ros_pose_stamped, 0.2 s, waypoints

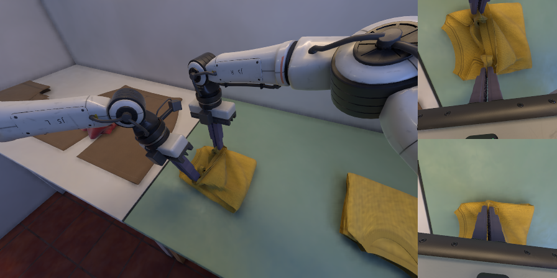R 534 -8 850, -2 -17 -98, -47 -87 16, 4. L 409 63 848, 2 -42 -91, -47 -80 37, 4. Base. Head 3 45. Camera 150 4 1261, 71 4 -71, 5 -100 0
right_pose: {position: {x: 0.5339, y: -0.0083, z: 0.8497}, orientation: {x: 0.967, y: -0.240, z: 0.009, w: 0.087}}
right_gripper: {position: 0.0038}
left_pose: {position: {x: 0.4090, y: 0.0629, z: 0.8483}, orientation: {x: 0.948, y: -0.234, z: 0.060, w: 0.209}}
left_gripper: {position: 0.0040}
base: {forward: 0.0000, left: 0.0000, turn_left: 0.000}
head: {pan: 0.052, tilt: 0.787}

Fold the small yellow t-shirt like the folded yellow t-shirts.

right_pose: {position: {x: 0.5357, y: -0.0079, z: 0.8491}, orientation: {x: 0.967, y: -0.240, z: 0.009, w: 0.087}}
right_gripper: {position: 0.0000}
left_pose: {position: {x: 0.4101, y: 0.0634, z: 0.8481}, orientation: {x: 0.948, y: -0.234, z: 0.060, w: 0.209}}
left_gripper: {position: 0.0056}
base: {forward: 0.0000, left: -0.0002, turn_left: -0.001}
head: {pan: 0.053, tilt: 0.788}
